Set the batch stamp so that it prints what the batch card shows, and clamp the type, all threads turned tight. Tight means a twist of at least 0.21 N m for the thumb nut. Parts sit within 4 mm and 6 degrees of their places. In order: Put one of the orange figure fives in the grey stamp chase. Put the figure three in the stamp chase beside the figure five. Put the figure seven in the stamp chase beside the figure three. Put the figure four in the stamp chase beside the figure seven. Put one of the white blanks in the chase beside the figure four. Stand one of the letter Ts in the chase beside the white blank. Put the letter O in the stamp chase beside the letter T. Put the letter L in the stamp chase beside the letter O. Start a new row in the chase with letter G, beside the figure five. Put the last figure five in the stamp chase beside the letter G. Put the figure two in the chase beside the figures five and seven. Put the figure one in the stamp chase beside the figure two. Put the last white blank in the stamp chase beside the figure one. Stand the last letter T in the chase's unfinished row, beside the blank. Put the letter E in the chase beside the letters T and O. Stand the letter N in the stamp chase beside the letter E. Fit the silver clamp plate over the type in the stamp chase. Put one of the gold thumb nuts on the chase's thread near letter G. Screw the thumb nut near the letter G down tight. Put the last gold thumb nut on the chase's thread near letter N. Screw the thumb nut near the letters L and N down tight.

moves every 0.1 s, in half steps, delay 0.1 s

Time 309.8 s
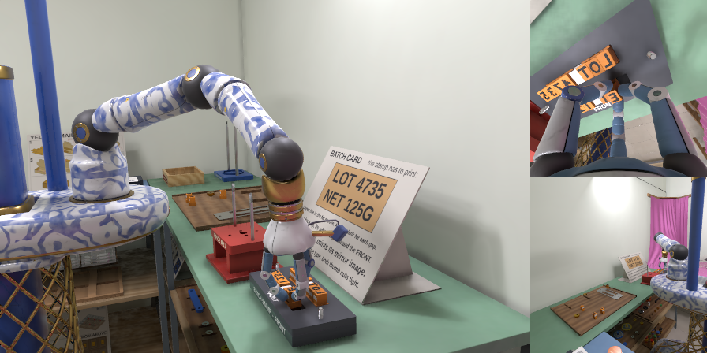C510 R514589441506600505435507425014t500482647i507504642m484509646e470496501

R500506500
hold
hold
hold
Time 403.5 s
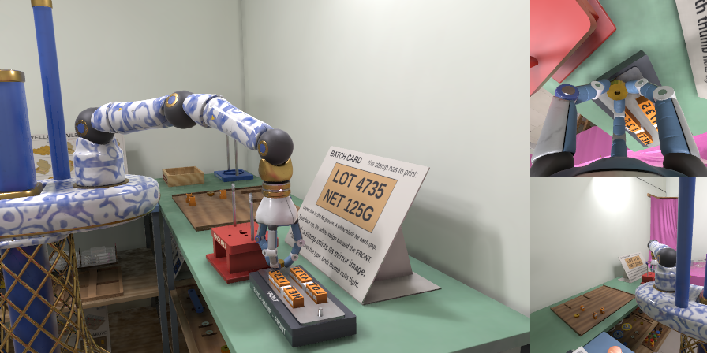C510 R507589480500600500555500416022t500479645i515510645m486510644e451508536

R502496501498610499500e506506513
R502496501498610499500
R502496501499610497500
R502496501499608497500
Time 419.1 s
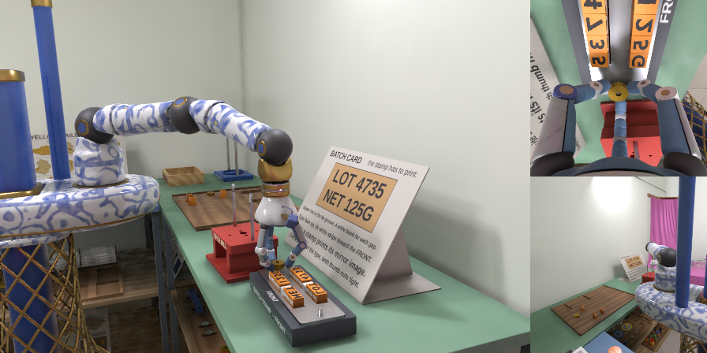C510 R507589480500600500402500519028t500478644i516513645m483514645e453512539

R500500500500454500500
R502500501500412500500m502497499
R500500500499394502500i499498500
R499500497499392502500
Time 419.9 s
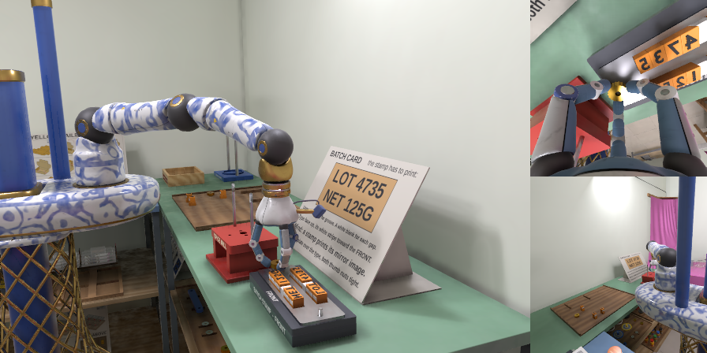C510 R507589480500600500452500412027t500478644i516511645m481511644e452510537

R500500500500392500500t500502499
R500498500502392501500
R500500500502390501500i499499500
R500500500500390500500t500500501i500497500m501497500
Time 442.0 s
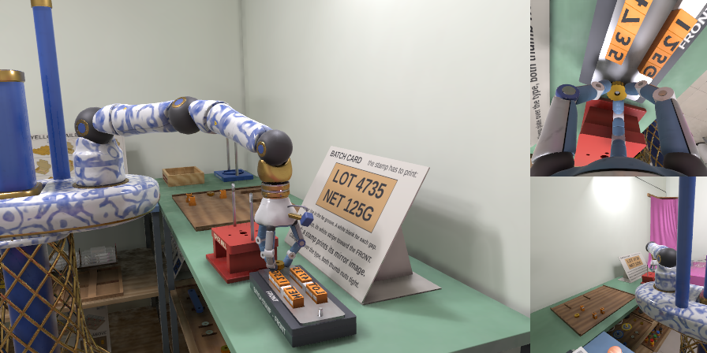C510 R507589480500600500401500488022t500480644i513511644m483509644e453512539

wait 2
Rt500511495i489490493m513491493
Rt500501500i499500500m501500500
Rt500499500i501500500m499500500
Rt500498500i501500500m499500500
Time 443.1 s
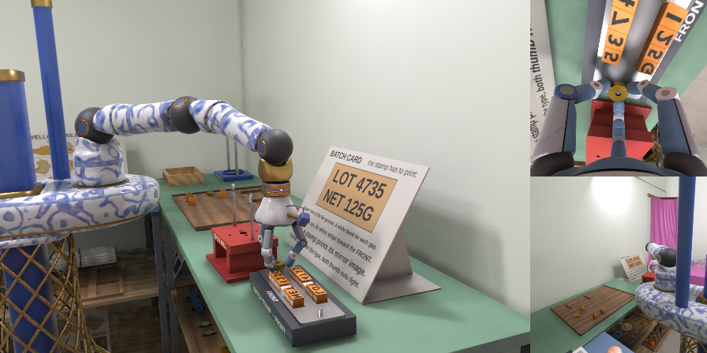C510 R508589480500600500400500490028t500478645i515513644m480512645e453512539

R500500500500434500500i500498500
R500500500502404501500m502498499
R500500500502394501500
R500500500500392500500m502499499
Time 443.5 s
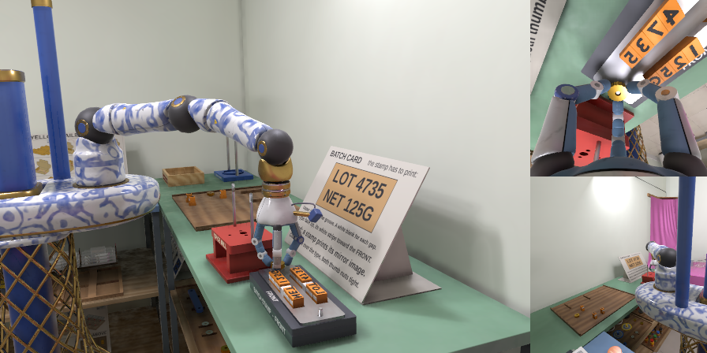C510 R508589480500600500419500442027t500478645i516512645m480510645e453511538

R500500500500392500500m503500499
R500500500499392502500i499499499
R500500500499392502500m503500499e501500498
R498500499502392501500t500505498i494493497m508497497
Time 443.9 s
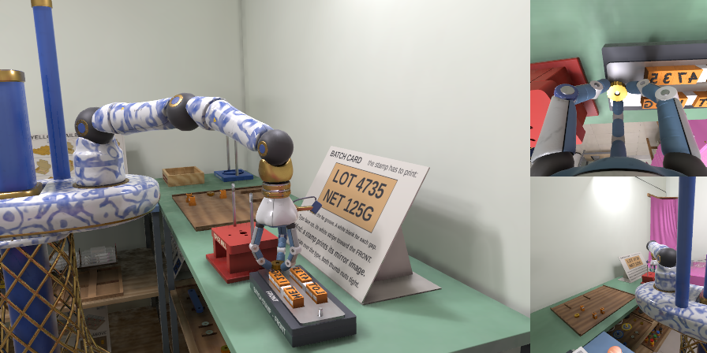C510 R508589480500600499486499401027t500477645i516512644m481510644e452510537

R498500499502392501500t500515494i483488491m518490491
R498498499500418500500t500523489i474483483m526485484
R498498499500460500500m524486485
R498498499500508500500i475486483
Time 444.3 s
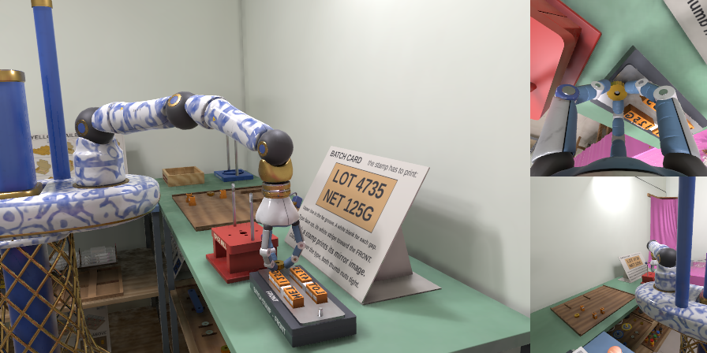C510 R508589480500600500552500414023t500479645i515509644m483509644e451509537

R498498499500550500500m524486484
R498498499500574500500
R498498499500582500500i474487483
R498498499500584500500
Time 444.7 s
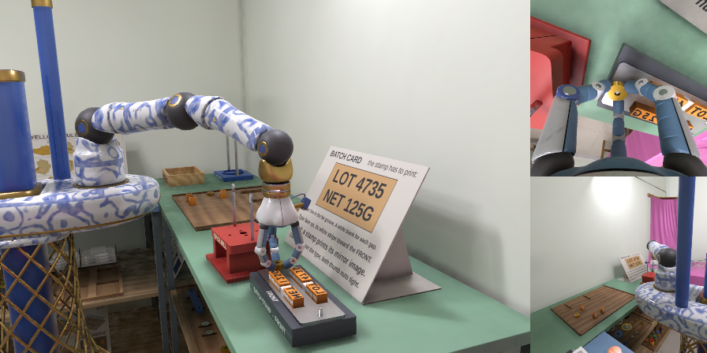C510 R508589480500600500516500401022t500480645i515509644m483510644e452509537

R498498499500582500500
R498498499500564500500m523484484
R498498499498532499500
hold
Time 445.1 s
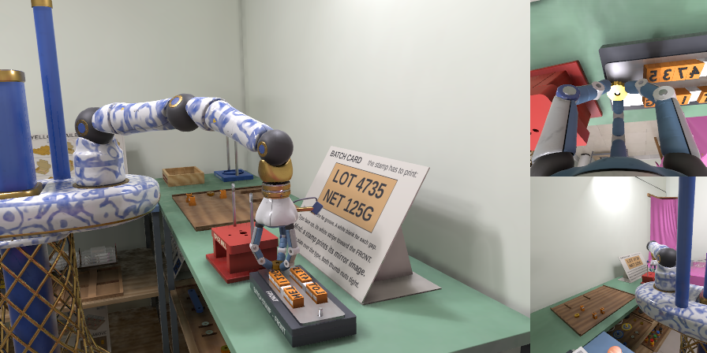C510 R508589480500600500466500406022t500480645i515510644m483509644e452510537

R500498500500502500500
hold
Rt500518490i477489485m521486486
Rt500514493i483492490m515489491
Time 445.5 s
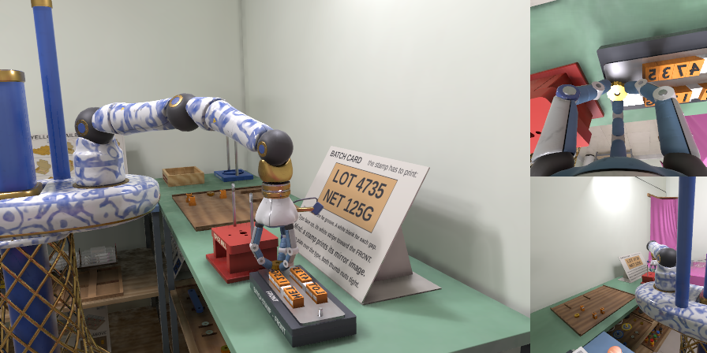C510 R508589480500600500465500406023t500480645i514510644m482509644e452510537

R500498500500516500500
R498498499500546500500m516489491
R497498501500568500500
R499498502500574500500t500515493i482491489m518489490e506508508
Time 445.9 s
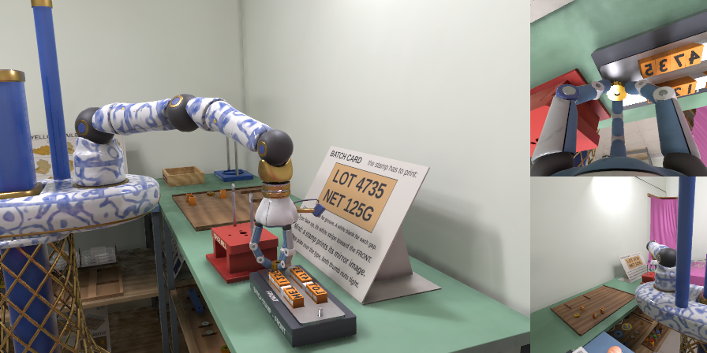C510 R508589480500600500439500421023t500479645i514511644m482509644e452510537

R499498502500558500500t500518491i479489487m521487487
R500498500498528499500t500520489i476488484m523485485
Rt500521489i475487483m525484484
Rt500518490i478488486m522486486
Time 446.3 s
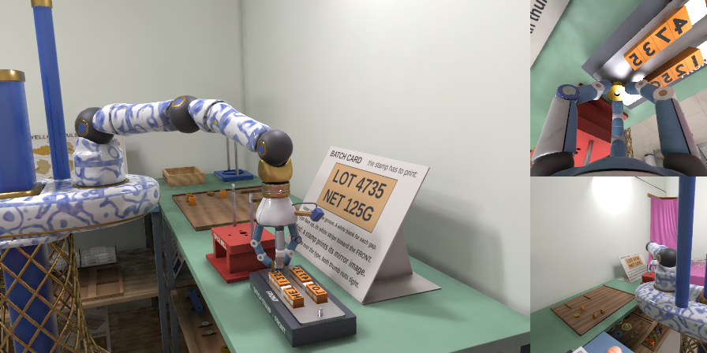C510 R507589480500600500420500440023t500480645i513511644m482509644e453511538

Rt500513494i484491491m517489491
hold
R499498502
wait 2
R501498503500530500500t500518491i479489487m521487487
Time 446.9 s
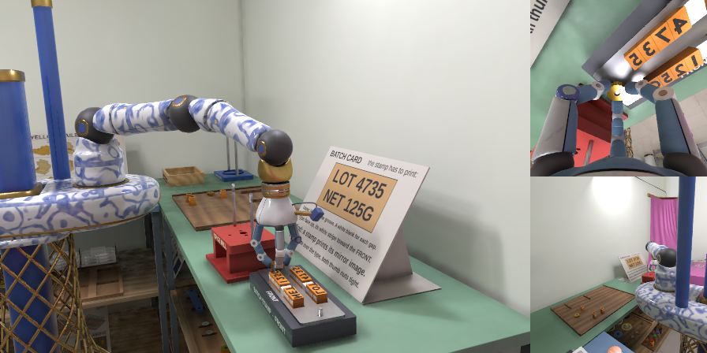C510 R507589480500600500420500439023t500479645i514511645m481508645e453511539

R499498502500562500500t500520489i477487484m524486484
R499498502500574500500t500521489i475486483m525485483
R499498502500570500500
R501496503500544500500t500520489
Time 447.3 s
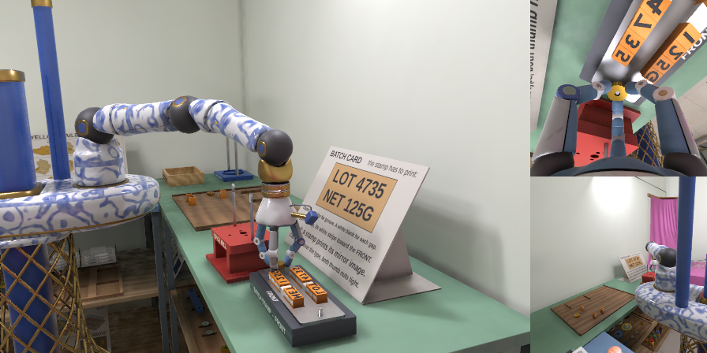C510 R507589480500600500403500478023t500480645i514511644m482509644e453512539

R501496503500516500500
hold
hold
Rt500510495i487493493m514491493
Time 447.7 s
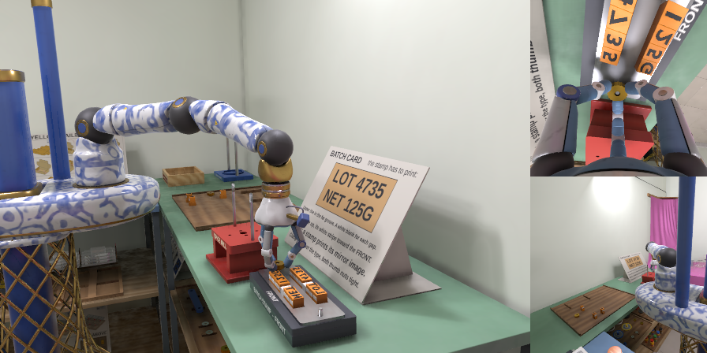C510 R507589480499600500400499491023t500480645i514511645m482509644e453512539

Rt500499500i499500500m501500500
Ri501500500m499500500
R502498501t500499500i501500500m499500500
Rt500499499i501500499m499500499
Rt500499500i500500499
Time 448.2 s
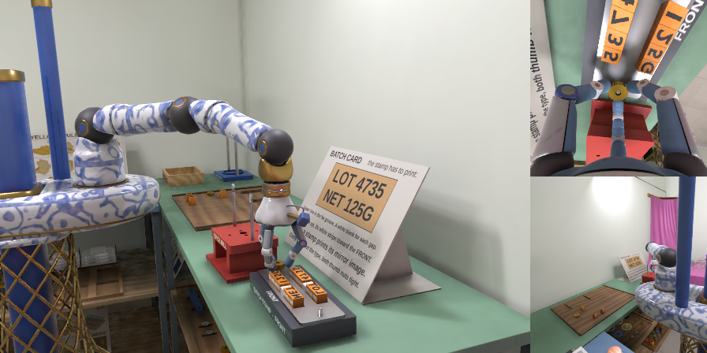C510 R507589480500600500400500491028t500478644i517513645m480510645e453512538

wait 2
Rt500501500
Ri499499499
R500500500500476500500
R500500500500434500500
R500500500500404500500i499499500
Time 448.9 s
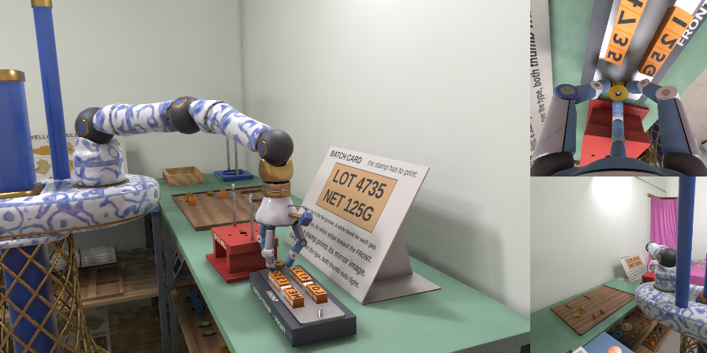C510 R508589480500600500405500468028t500478645i516512644m479510644e453511538

R498500499500394500500
R498500499502392501500m501500500
R499498502502392501500
R499498502500392500500e502496501
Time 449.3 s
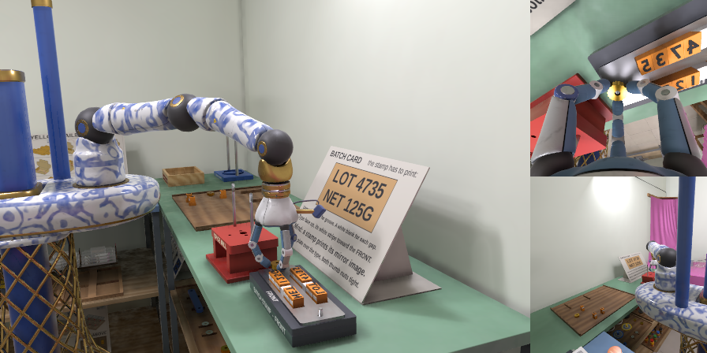C510 R507589480500600500457500410028t500477645i516512645m479510644e452510537

R500500500500392500500
R502500501500392500500t500497502i505500502m501501502
R500500500502392501500m506498502
R498500499499416502500m508497502
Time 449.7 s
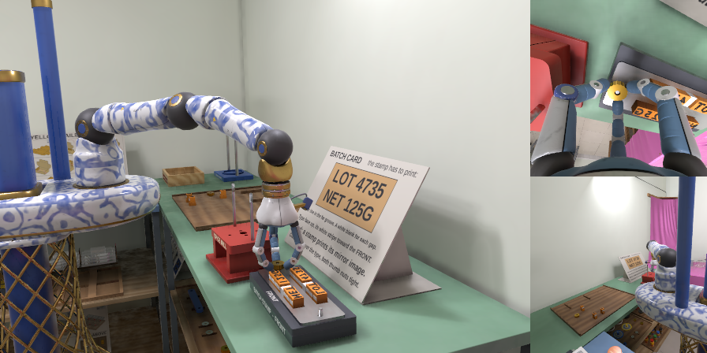C510 R508589480500600500536500407031t500475647i519512646m480511646e451509537

R500498500500460500500t500499500m510495500
R501498503500508500500t500510496i489493495m509495494
R501500503500550500500t500519492i477487488m519489486
R501500503500574500500t500525487i471483480m527484477
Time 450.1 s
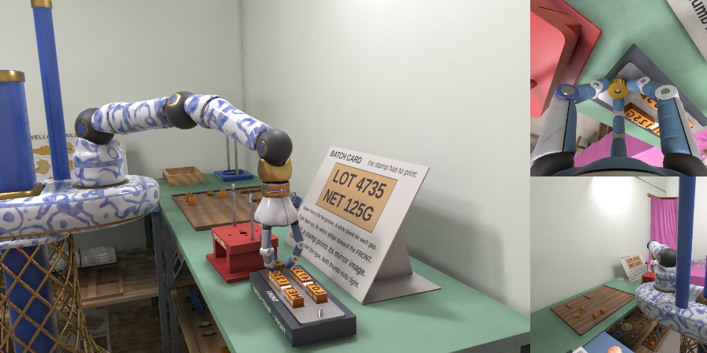C510 R507589480500600500537500407023t500479645i516510645m485509646e451509537

R501498503500582500500t500522488i474484482
R502498501500582500500
R502496501499582497500t500521489m526484480
R502496501498564499500
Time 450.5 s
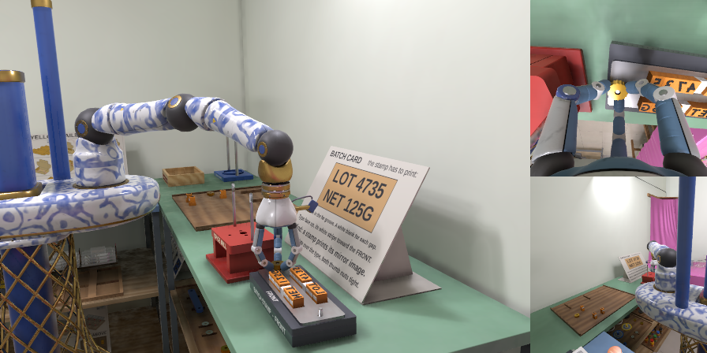C510 R507589480500600500478500402022t500480645i515510645m485509645e452509537

R502496501500532500500
hold
hold
R504496501498532499500
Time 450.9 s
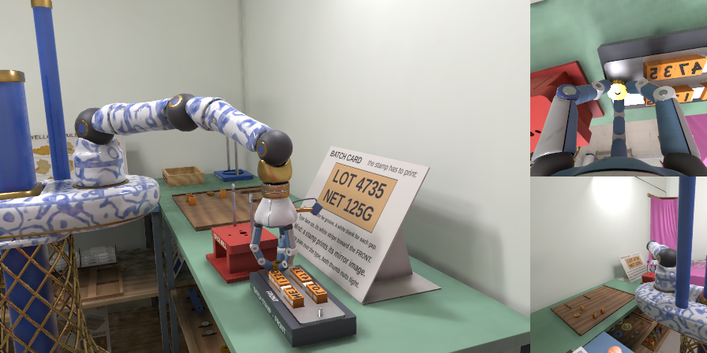C510 R507589480500600500465500406022t500480645i515510645m485510645e452510537

R504496501498562499500e507506509
R504496501498574499500
R504496499498570499500
R503496499499546497500m526482480
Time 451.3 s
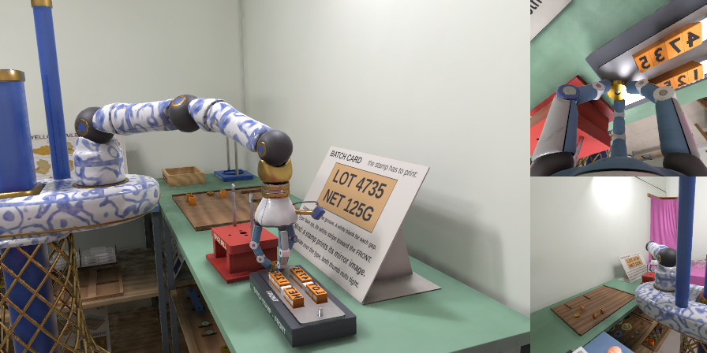C510 R507589480500600500429500429022t500480645i515511645m485510645e453511538

hold
R504496499500504500500
hold
hold
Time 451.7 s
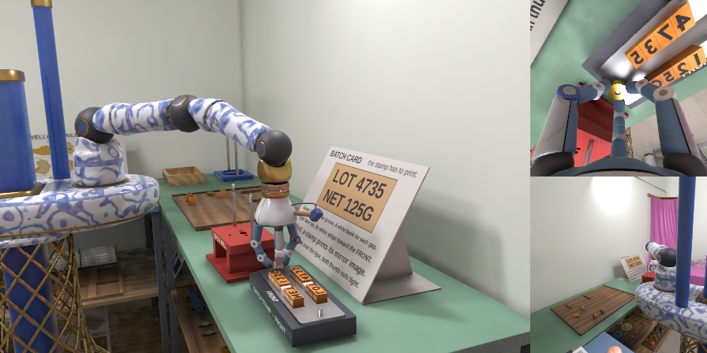C510 R507589480500600500421500439022t500480645i515511645m485510645e453511539

R504496499498532499500
R504496499498562499500
R504496499498574499500
R503496497499570497500
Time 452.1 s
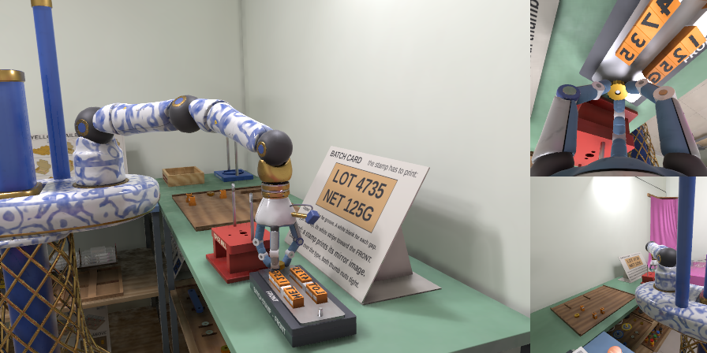C510 R507589480499600500407499464022t500480645i515510645m485510645e453511539

R503496497499544497500t499521489m524481481
R503496497500518500500
hold
hold
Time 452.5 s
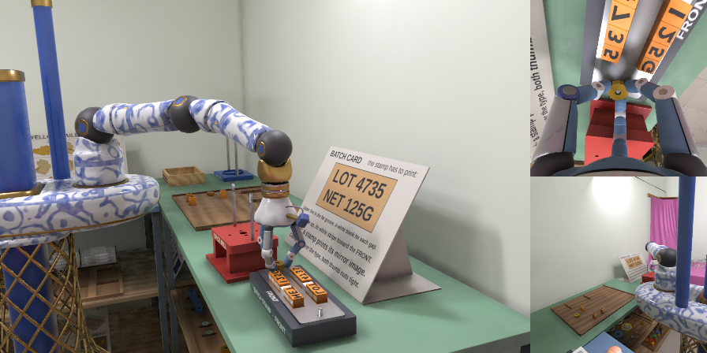C510 R507589481500600500401500490022t500480645i516509645m486512645e453511539

Rt499516492i479489488m518483487
Rt500506498i492496497m506494497
Rt500499500i501500500m499500500
Rt500499500i501500500m499500500
Rt500498499i502500499m500500499
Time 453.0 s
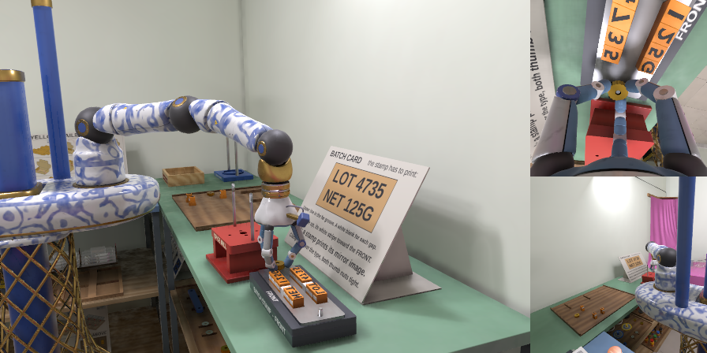C510 R507589480500600500401500490026t500479645i517510645m484513647e453511539

Rt500498500i502501500m500500499
Rt500498500i502501500
Rm500499499
Rt500501500
Rm501498499
R500500500500494500500
R500500500500456500500m501498499
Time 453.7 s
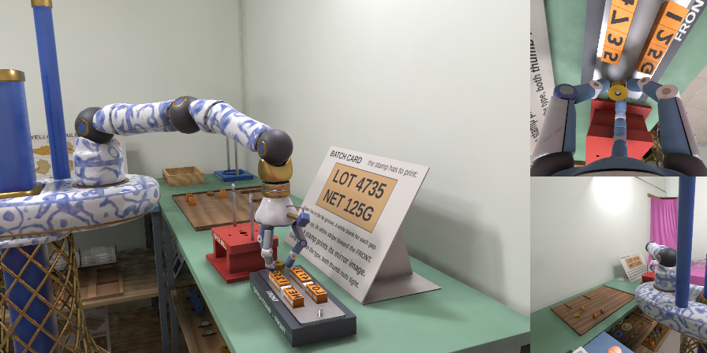C510 R507589480500600500401500490029t500477645i519511645m482514646e453511539

R502500501500414500500
R500498500500396500500
R500500500500392500500
R500500500500392500500m502500499e501498498
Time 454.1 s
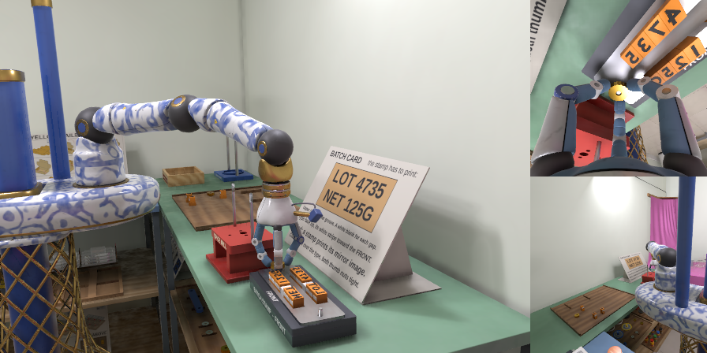C510 R508589480500600500425500434029t500477645i519511645m482513646e452510538

R500498500502392501500
R500500500501392503500
R500500500500394500500t500499501i500500501m499498501
R500500500500392500500t500497501i495497501m496499501
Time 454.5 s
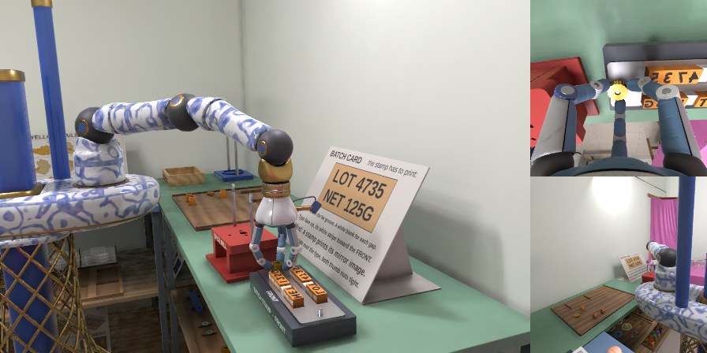C510 R507589480500600500486500401029t500477645i519511645m483513645e452510537

R500498500500400500500i492495501m496500501
R500500500502438501500t500499501i495498501m499500501
R499500502502482501500t500510497i491494494m512493495
R497500501500530500500t500519492i480487485m524486487
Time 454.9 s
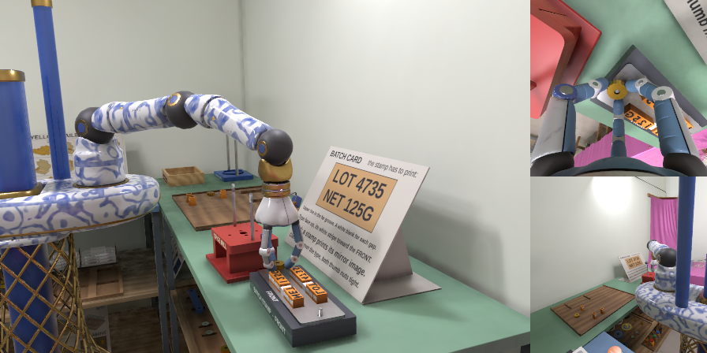C510 R508589480500600500551500414030t500475646i516511648m479512646e451509536

R497500501500566500500t500524487i473483477m529483480
R499498502500580500500t500522488i474483479m525484482
R499498502500582500500i473485480m521482484e507510509
R499498502498582499500i471488480
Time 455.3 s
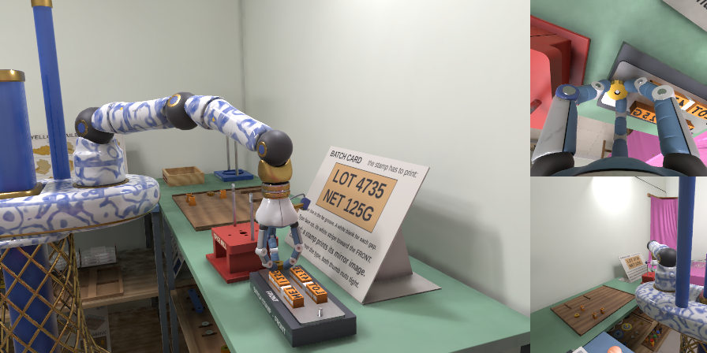C510 R507589480500600500516500401022t500479645i516507645m489513644e451509536

R502496501498576499500i469491480m516478485
R502496501500548500500m514476485
R500496500500518500500i469493481m514473485
R497496503500504500500i471496482m515472483
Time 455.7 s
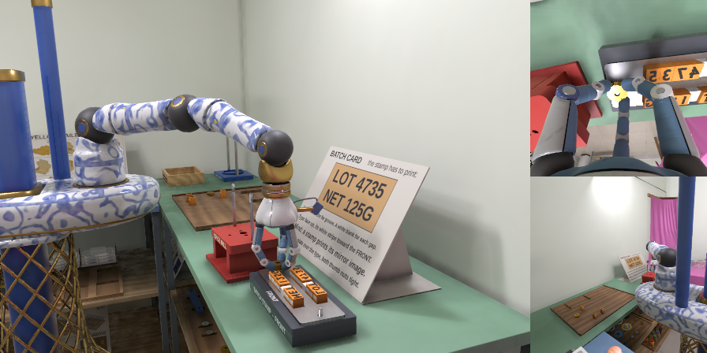C510 R508590480500600500466500406021t500480644i515503644m491516644e452511538

Rt501520489i471497482m514471483
Rt501520489i471498482m514469482
R497496503500506500500
R497496503500538500500t501521489i471499483m513468482
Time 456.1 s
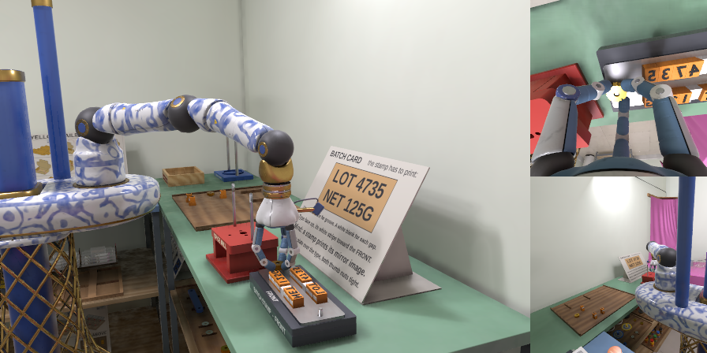C510 R508589480500600500465500406020t500480644i515504644m490516644e452511538

R497496503500568500500t501521489i471500483m513467481
R497496503500552500500
Rt501521489i472503485m511464481
R496496505t501521488i472504485
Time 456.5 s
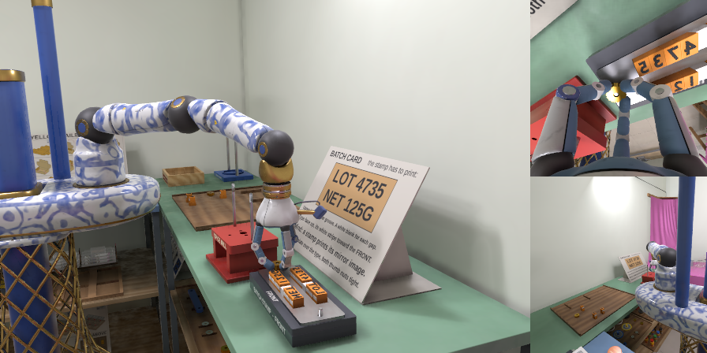C510 R508589479500600500436500423019t500480644i514503643m492517643e452511537

Rt501521488i472505485
Rt501517492i478501489m514473484
Rt500506498i493500498m505493497
Rt500499500i501500500m499500500
Rt500498500i500501500m498500500
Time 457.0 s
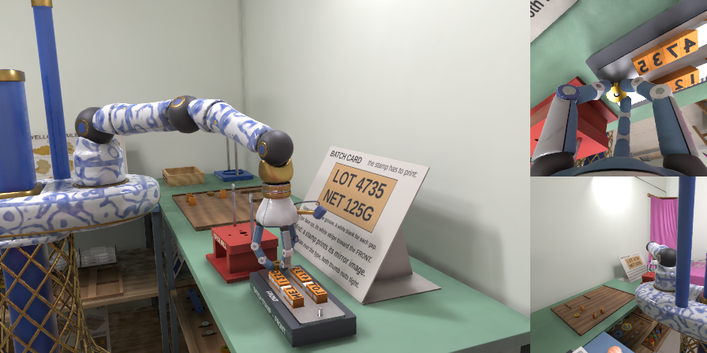C510 R508589480500600500436500423021t500480645i515503644m493518643e452511538

R497498503t500498500i500501499m497499500
Rt500498500i500502499m496499500
Rt500498500
Rt500500499m497498500
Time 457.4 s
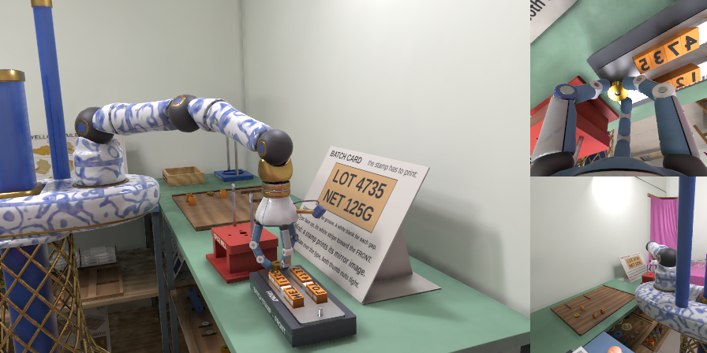C510 R508589480500600500435500424028t500477645i519504644m489520643e453510538

Rt500502500i498502499m498498500
Rt500502500i497502499
hold
Ri496501499
hold
Rt500498500i497501499m499500500
Rt500491501i507510501m488501502
R500500500500502500500t500490502i510513502m485502503
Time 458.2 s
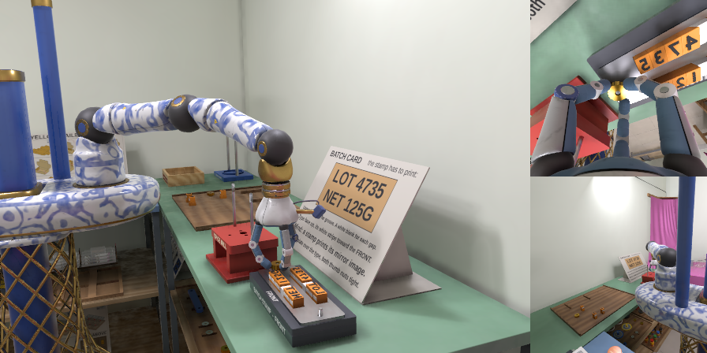C510 R508589480500600500435500424027t500478645i519505644m487519644e453511538

Ri511514502m487499502
Rt500496501i506505501m493498501
Ri502500501
hold
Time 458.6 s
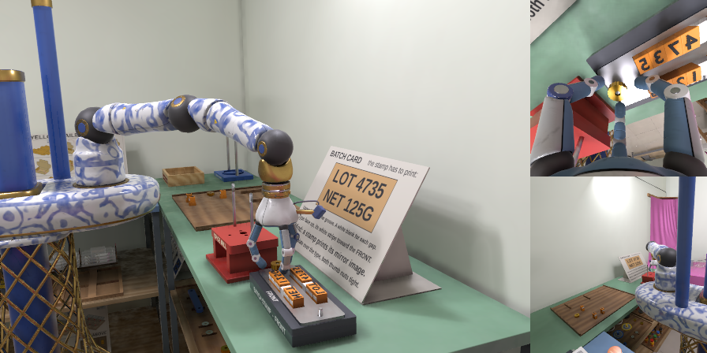C510 R508589480500600500435500424050t500468646i529518646m472517646e452511538

Rt500499500
Ri500499500
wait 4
R498500499
hold
R500500500
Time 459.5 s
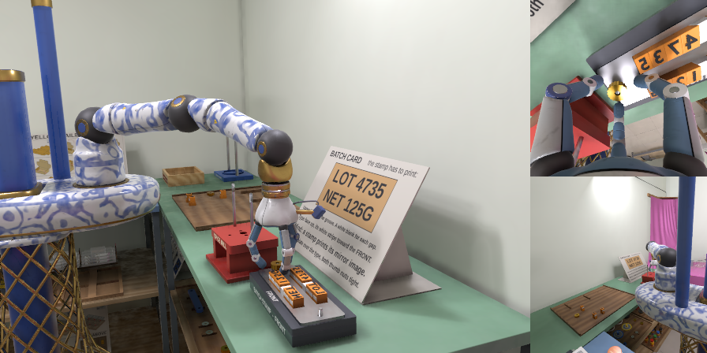C510 R507589480500600500435500424050t500467646i529517646m472517646e452511538

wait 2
R499502502t500503500i498499500m501499500
R499502504i497498499m502498499
Rt500511497i487492496m513492496
R499500502t500503500i497498500m503498500
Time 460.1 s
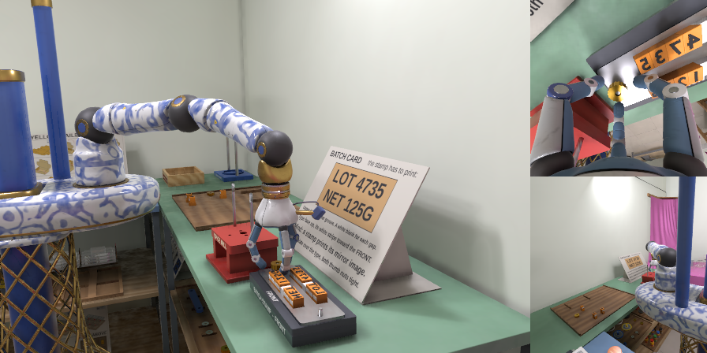C510 R507590480500600500435500424046t500470646i527515646m473516646e453510539

Rt500507500i495497501m505497501
Rt500508501i494497502m506497502
Rt500510501i491495501m508495501
Rt500511500i490495500m509494500
